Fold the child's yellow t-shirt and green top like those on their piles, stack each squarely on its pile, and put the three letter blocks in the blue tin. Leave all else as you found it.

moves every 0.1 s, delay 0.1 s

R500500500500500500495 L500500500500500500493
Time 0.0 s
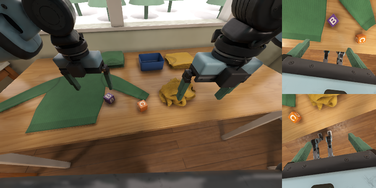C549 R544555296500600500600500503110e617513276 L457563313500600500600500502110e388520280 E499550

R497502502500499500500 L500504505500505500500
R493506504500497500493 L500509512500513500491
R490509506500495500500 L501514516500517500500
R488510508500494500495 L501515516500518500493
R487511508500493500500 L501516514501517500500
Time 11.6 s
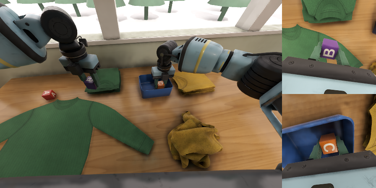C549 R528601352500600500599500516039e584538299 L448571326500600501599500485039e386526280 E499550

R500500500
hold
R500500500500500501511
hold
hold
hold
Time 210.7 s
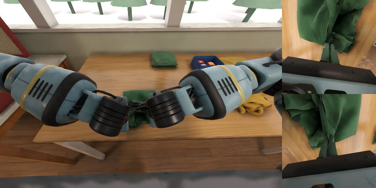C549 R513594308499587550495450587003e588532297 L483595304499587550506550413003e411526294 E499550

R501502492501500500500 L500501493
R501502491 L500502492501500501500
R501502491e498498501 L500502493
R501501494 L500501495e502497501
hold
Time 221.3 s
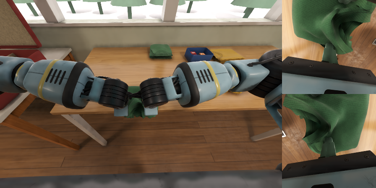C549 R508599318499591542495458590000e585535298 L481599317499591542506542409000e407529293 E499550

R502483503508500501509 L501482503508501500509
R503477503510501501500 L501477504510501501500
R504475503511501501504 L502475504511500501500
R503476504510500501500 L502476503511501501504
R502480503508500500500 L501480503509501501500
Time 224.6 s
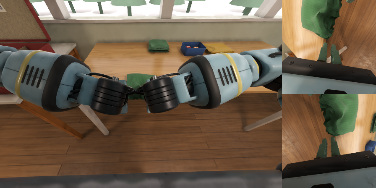C549 R510584320499579561497439579012e587528297 L482584319499579561504561421012e408522292 E499550

R503505502513499501517 L500505501513502501517
R503506501515499501500 L500506501515502501500
R503506502515499501509 L500506501515502501509
R503506501515498501500 L500507501514502501500
R503507501514498501509 L500507502514502501508
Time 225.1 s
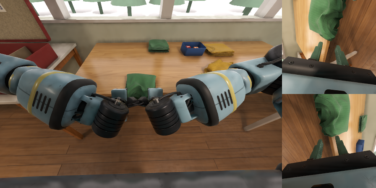C549 R511587321496562578497422562037e586532298 L482587320500562578500578438038e411525293 E499550

R502507501513498501500e493508502 L501507501514502500500e513509504
R502507501513498501508 L501507501513502500509
R502507501513498501500 L501507501512502500500
R502508501512498501507 L500508501512502500506
R501509502511498501500 L500509501511502499500
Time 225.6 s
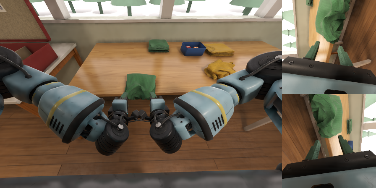C549 R513591321491538592497408538062e583538299 L482591321504539592498592461061e418533296 E499550

R502510502511498501506 L500509502511502499506
R502509502511498501500 L500510503511503499500
R501510503510498501506 L500510503510503499507e503517501
R501510504509498501500e502521498 L499510503509502500500e498523499
R502511504509498501506e508527496 L499511504509502500506e495527497
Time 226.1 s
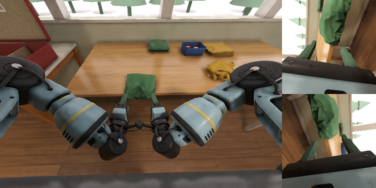C549 R513597323487520597498402520074e581547299 L482596322509520598499598480074e420542297 E499550

R503512504509498501500e509527494 L499512504509502500500e493527497
R501511504508498501500e507523494 L498511504508502499500e493524496
R501507502505498500500e505514496 L498507502505501499500e495514497
Le499505499
R500500500500500500500 L501500500
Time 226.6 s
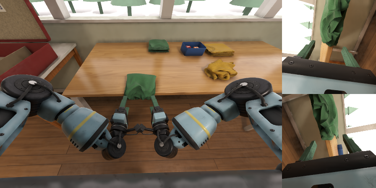C549 R514601324483508598498400508080e584556297 L482601324511509599499600491080e417552295 E499550

hold
hold
hold
R500503502500500500510 L501502502500500500510e498504499
R500505504500500500520e505507497 L502505504500500501520e496508498
R499505506e507509496 L502505506e495508497
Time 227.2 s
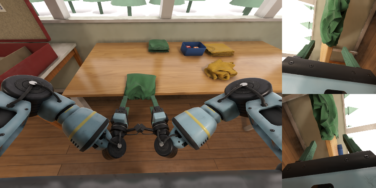C549 R514601325484508598498400508093e585558296 L482601324511509599499600491095e417554295 E499550

R500503508e507507496 L502503508e495506497
R500502509e507505497 L501502509e494505497
R499501509e506505497 L501500510e493504498
R498500511e505504498 L501500511e493504498
R498500513e506504497 L501500512e493504497
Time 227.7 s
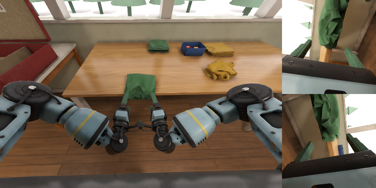C549 R513603329484508598498400508100e587561295 L483603329511509599498600491100e414556294 E499550

R498500515e506505496 L501500515e492506496
R498500516 L501500517e491508495
R497500518 L501500518e492509495
R496499518 L501499517
R498500511 L501500511
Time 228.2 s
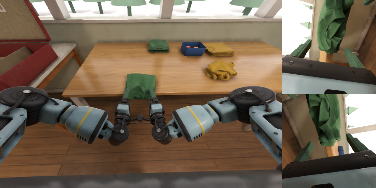C549 R512603339484508598498400508100e589562294 L484603338511509599498600491100e410560292 E499550

hold
hold
hold
R500499497500500501486 L500499497500501499486
R501498495499500501472 L500499494500501499472
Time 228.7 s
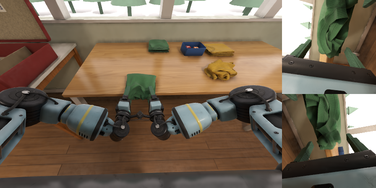C549 R512603340484508598499400508097e589562294 L484603339512509599499600491090e410560291 E499550

R501497494 L500498494
R501497496500500500475 L500498496500500500482
R500498497 L500498497
R500498498500500500488 L500498498500500500487
R500498500 L500498501
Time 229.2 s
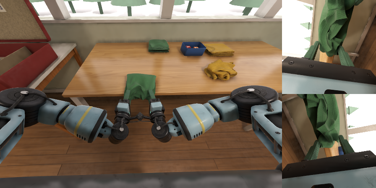C549 R512601338484509598499400509046e590561294 L484602337512509599499600491046e410560291 E499550

R500498503500500500490 L500499503500500500490
R500499505500500500490 L500499504500500500490
R500499505500500500490 L500499505500500500490
R500499504500500500490 L500499504500500500490
R500499503500500500492 L501499503500500500495
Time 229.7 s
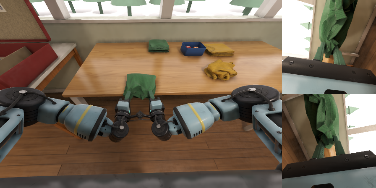C549 R512601340484509598499400509026e590561294 L484601339512509599499600491026e409560291 E499550

R500500502
L500500501
hold
R499500500500500500490 L500500500500500500490
hold
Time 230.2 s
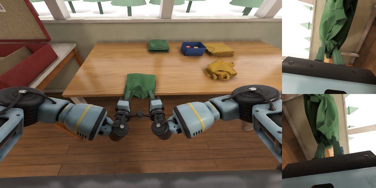C549 R512601340484509598499400509011e590561294 L484601340512509599499600491012e409560292 E499550

R500501501 L500501500
hold
R500501500500500500495 L500501500500500500494
R500501500500500500495 L500501501500500500494
hold
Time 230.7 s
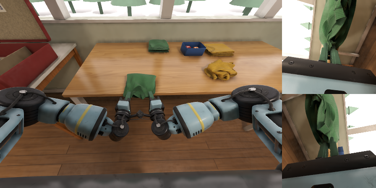C549 R512601340484509598499400509007e590561294 L484601340512509599499600491009e409560292 E499550

L500501500
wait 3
R500501500
hold
hold
R500501498500500499500 L500501498
R500501495 L500501495500499500500
R499502494 L500501494500499501500
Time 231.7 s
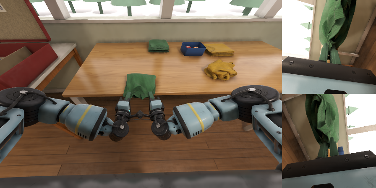C549 R512601340484509598499400509008e590561294 L484601339512509599499600491009e410561291 E499550

R500502494 L500500494
R500501496
R500501498500500499500
hold
hold
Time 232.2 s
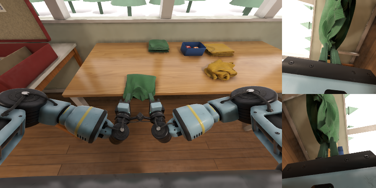C549 R512601337484509598498400508008e589562294 L484601337511509599499600492009e410561291 E499550

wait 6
L500501498500500500511e502499501
L499502497500500500531e502499501
Re499496502 L499502497
L500502498500500499533
L500503498
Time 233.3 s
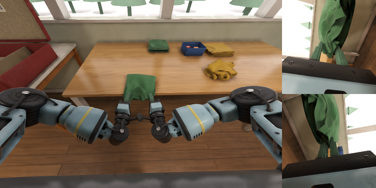C549 R512601337484508598498400508008e589561294 L484602336511508599499600492046e410561291 E499550

L500504499500499500532
L499505499
L500505499500500500532
L500505499
L500504499
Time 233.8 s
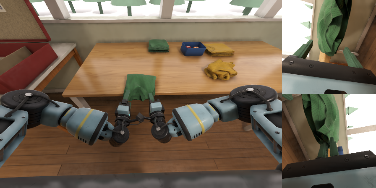C549 R512601337484508598498400508008e589561294 L484604335511508599499600492099e411562291 E499550

L500503500
L500502502
hold
hold
hold
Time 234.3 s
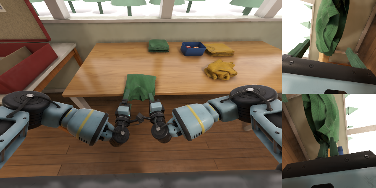C549 R512601337484508598498400508008e589561294 L484605335511508599499600492108e411563291 E499550

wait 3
L501500510
L502500520
L502500522499501501500e503492503
L502500519e503492503
L501499513e502496502
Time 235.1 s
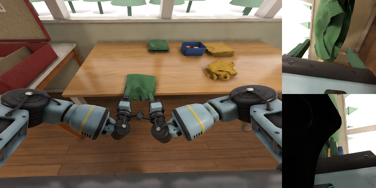C549 R512601337484508598498400508008e589561294 L485606344512509599498600491108e412561292 E499550

L501499508500500500495
L500496504
L499493501500500500495
L499492500
L500491500500500500495
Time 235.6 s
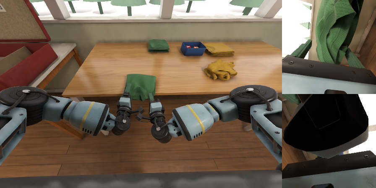C549 R512601337484508598498400508008e589561294 L485603346512509599498600491098e411560292 E499550

L500493498
L499495496500500500495
L499497494
L500499493500500500493
L500500493
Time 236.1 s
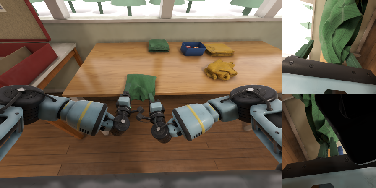C549 R512601337484508598498400508008e589561294 L484600344512509599498600491082e410558292 E499550

L499500494500500500493e500498500
L499500495
L499499495
L499499495
hold
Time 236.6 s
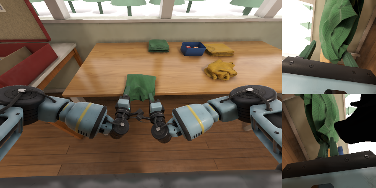C549 R512602337484508598498400508008e589561294 L484600341512509599499600491074e410558292 E499550

hold
hold
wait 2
L501501500500500500487
L501501500500500499475
hold
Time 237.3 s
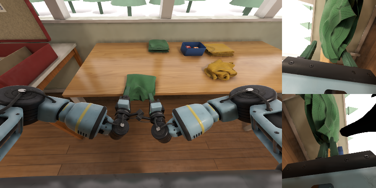C549 R512602337484508598498400508008e589561294 L484601341512509599499600491063e410559292 E499550

L500500500501499500480
L500501500
L501501500500500500500
hold
hold
L500500500500500500490
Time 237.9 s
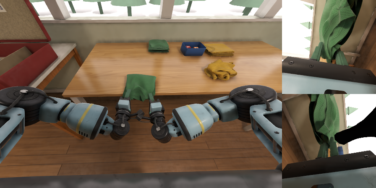C549 R512602337484508598498400508008e589561294 L484601341511509599499600492036e410559292 E499550

L500501500500500500490
L500501499500500500490
L500501499500500500490
hold
hold
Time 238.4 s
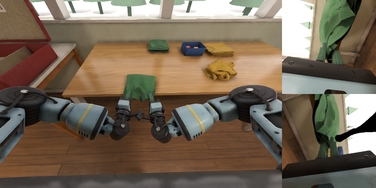C549 R512602337484508598498400508008e589561294 L484601341511508599499600492017e410560292 E499550

L500500500500500500492
L500501500500500500492
L500501500500500500494
L500501500500500500494
L500501500499500500495
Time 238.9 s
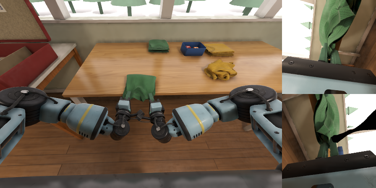C549 R512602337484508598498400508008e589561294 L484601341511508599499600492010e410560292 E499550

L500501499499500500495
L500500500500500500495
hold
L500501500
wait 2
R500501499500500500512
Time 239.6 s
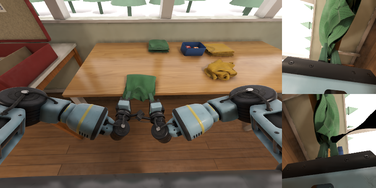C549 R512602337484508598498400508008e589561294 L484601341511508599499600492009e410560292 E499550

R501502498500500501532
R501502498
R501502499499500500533
R500503499
R500504498500500500532
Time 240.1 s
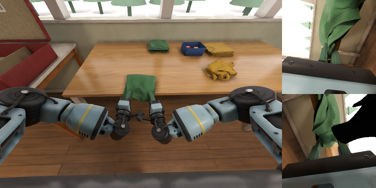C549 R512603337484509598499400509061e589562294 L484601341511508599499600492009e410560292 E499550

R501505498
R501506499500500500532
R500505499
R500503500
R499501505
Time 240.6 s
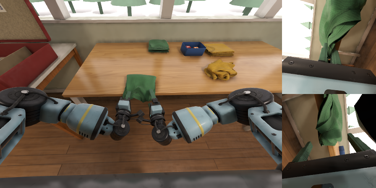C549 R512605336484509598499400509108e589564293 L484601341511508599499600492009e410560292 E499550

R498501511
R497500518
R497500521
R497500519e496495503
R498500514500500500495e496495503
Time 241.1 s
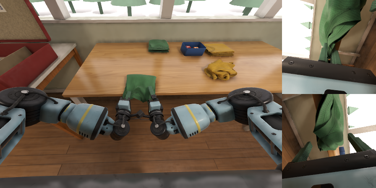C549 R511606344484509598499400509108e587563294 L484601341511508599499600492009e410560292 E499550

R499497508
R500494503500500500490
R501491501
R501491500500500500495
R501493498
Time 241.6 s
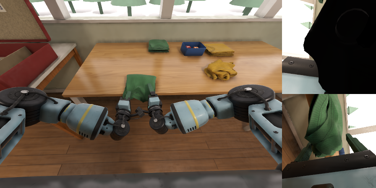C549 R511603347484509598499400509093e588560295 L484601341511508599499600492009e410560292 E499550

R501496496500500500495
R500497494
R500498493500500500493
R501500493
R501500494500500500493
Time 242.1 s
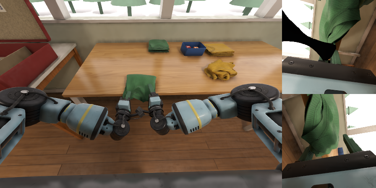C549 R511601344484509598499400509080e589560295 L484601341511508599499600492009e410560292 E499550

R501500495
R501500495
Re499498501
R501501499
R500500500
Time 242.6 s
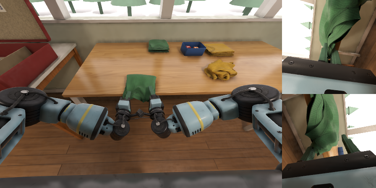C549 R512601342484509598499400509073e589560295 L484601341511508599499600492009e410560292 E499550

hold
R500500500500500500488
hold
R500500500500500500476
hold
R500500499
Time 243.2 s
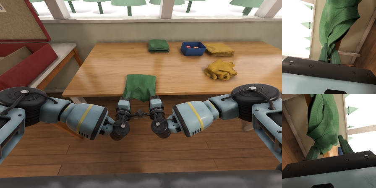C549 R512601342484509598499400509049e589560295 L484601341511508599499600492009e410560292 E499550

hold
hold
hold
R500500500500500500487
hold
hold
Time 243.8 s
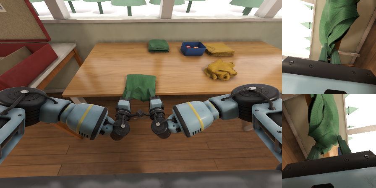C549 R512601341484509598499400509038e589560295 L484601341511508599499600492009e410560292 E499550

hold
R500500500500500500490
R500501500500500500490
R500501500500500500490
R500501499500500500490
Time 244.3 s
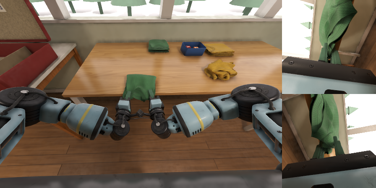C549 R512601341484509598499400509026e589560294 L484601341511508599499600492009e410560292 E499550

hold
hold
R500500500500500500491
R500501500500500500491
R500501500500500500491
